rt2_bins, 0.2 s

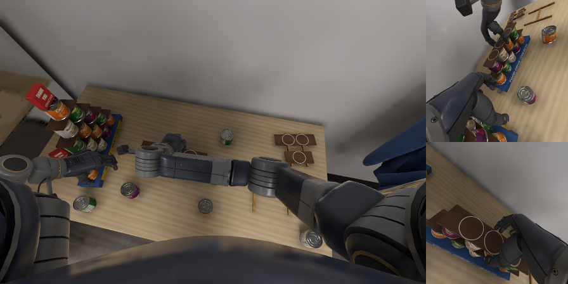R 380 151 160, 0 0 -100, 98 -22 0, 66, tips 16 5 125, 23 86 126, 6 86 125, -10 43 57, -22 41 52. L 298 386 168, 0 0 -100, -66 75 0, 68, tips 15 -5 124, 23 -88 125, 6 -88 125, -10 -41 66, -22 -39 60. Base. Head 0 63. Camera 95 3 812, 45 0 -89, 0 -100 0

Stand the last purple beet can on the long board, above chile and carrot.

0 131 123 141 128 128 132 72 128 128 128 128 128 128 128 128 128 128 126 130 128 127 130 118 111 100 129 128 133 74 128 128 128 128 128 128 128 128 128 128 128 128 128 128 128 128 128 128 128 128
